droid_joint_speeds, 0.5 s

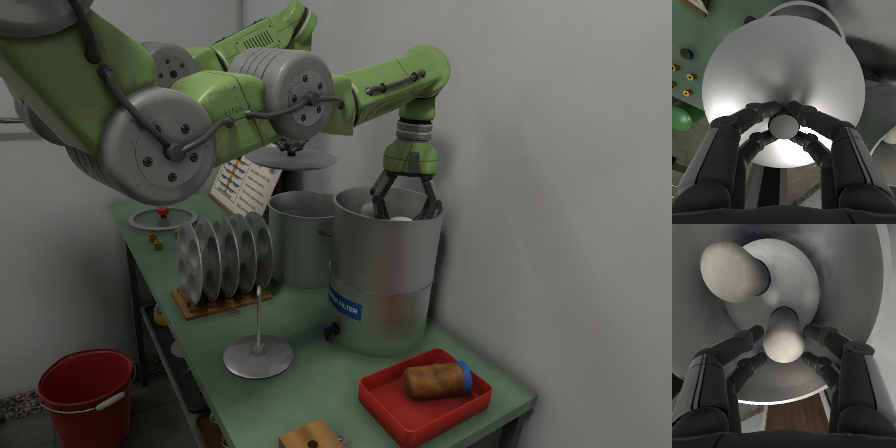R joints -16 34 56 10 136 125 -173, 632 -41 1038, 0 0 -100, 81 -58 0, 43, tips 18 -29 147, 18 29 147, -18 29 146, -18 -29 147. L joints 10 17 80 19 114 155 -137, 578 290 1112, 0 0 -100, 50 -87 0, 6, tips 19 10 145, 18 -12 145, -18 -13 145, -18 13 145. Torso joints 785. Base. Camera 96 -605 1319, 53 77 -36, 83 -55 6

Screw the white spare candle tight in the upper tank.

[0.00, 0.00, 0.00, 0.00, 0.00, 0.00, 0.00, 0.82, 0.000, 0.026, -0.005, 0.000, -0.031, -0.006, 0.000, -0.029, -0.005, 0.000, 0.032, -0.006, 0.00, 0.00, 0.00, 0.00, 0.00, 0.00, 0.00, 1.00, 0.000, 0.000, 0.000, 0.000, 0.000, 0.000, 0.000, 0.000, 0.000, 0.000, 0.000, 0.000, 0.000, 0.000, 0.000, 0.000]
